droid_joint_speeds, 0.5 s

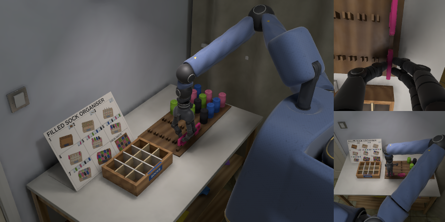R joints 111 29 -124 116 -62 7 -20, 671 -121 856, -1 0 -100, -97 -23 1, 7, tips 0 -15 176, 15 15 177, -15 14 178. Torso joints 647. Base. Camera -331 873 1960, 62 -55 -56, -66 -75 0

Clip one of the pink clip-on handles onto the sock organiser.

[0.07, -0.15, 0.17, -0.03, -0.10, 0.16, 0.63, 1.00, 0.000, 0.009, -0.005, 0.000, -0.009, -0.003, 0.000, -0.006, -0.003, 0.000, 0.000, 0.000, 0.000]
